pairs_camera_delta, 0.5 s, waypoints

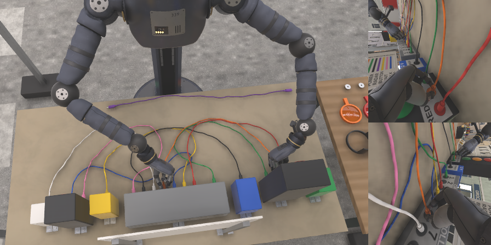R -81 257 1219, -3 95 30, 98 -3 19, 0, tips 10 36 123, 16 58 125, 7 45 62, -10 44 55, -22 42 51. L 389 202 1250, 13 93 36, 99 -10 -8, 0, tips 12 -37 123, 20 -57 125, 6 -45 63, -10 -43 56, -22 -42 51. Base. Camera 1274, 2 -39 -92

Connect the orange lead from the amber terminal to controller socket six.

R: position x=+0 y=+5 z=-2 rotation rx=-0.2 ry=+0.0 rz=+0.1 grip=-1 thumb thumb_x=+8 thumb_y=+23 thumb_z=-9 index index_x=+4 index_y=-20 index_z=-9 middle middle_x=+0 middle_y=+0 middle_z=+0 ring ring_x=+0 ring_y=+0 ring_z=+0 little little_x=+1 little_y=+0 little_z=+0 | L: position x=-1 y=+4 z=-1 rotation rx=-0.1 ry=+0.0 rz=+0.2 thumb thumb_x=+5 thumb_y=-22 thumb_z=-9 index index_x=-1 index_y=+22 index_z=-10 middle middle_x=+0 middle_y=+0 middle_z=+0 ring ring_x=-1 ring_y=+0 ring_z=+0 little little_x=+0 little_y=+0 little_z=+0 | base forward=+0 left=+0 turn_left=+0.0
